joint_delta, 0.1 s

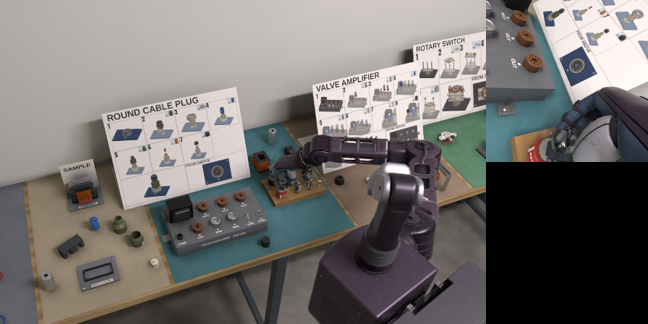R joints 75 63 -87 104 68 -46 22, 526 -223 79, 0 0 -100, 90 43 0, 21, tips 13 22 104, 20 56 105, 4 56 105, -8 33 52, -18 33 47. Torso joints 682. Base. Camera -213 533 1162, 56 -45 -69, -60 -80 4

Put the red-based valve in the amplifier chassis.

R542508495513530473495483t503528489i498485495m500485494r500500499l500500498 T501 B500500500
